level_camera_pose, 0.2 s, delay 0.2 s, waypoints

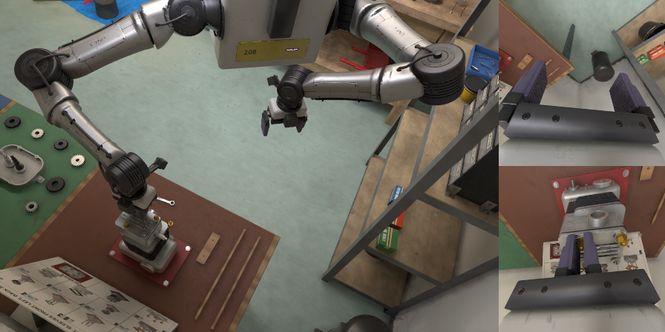R -189 919 439, 0 100 0, 92 0 -40, 10. L 194 845 685, 0 100 0, 98 0 22, 94. Base. Camera 1164, 10 84 54, 99 -12 0
R453730360500600500592500460010 L548711421500600500598500522094 B500500500

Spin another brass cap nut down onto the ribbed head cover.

R453730360500600500527500404009 L549711421
